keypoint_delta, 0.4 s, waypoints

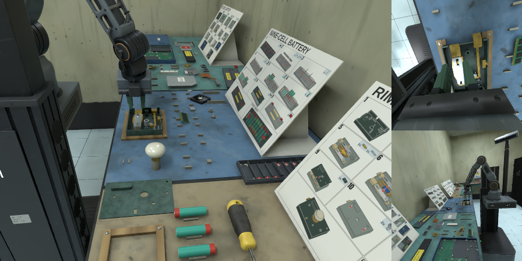R -171 354 756, -4 97 25, 99 0 16, 26. Base. Camera 1225, 2 51 86, 100 -4 0

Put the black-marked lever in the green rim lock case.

R500494500500501500500501500 B500500500
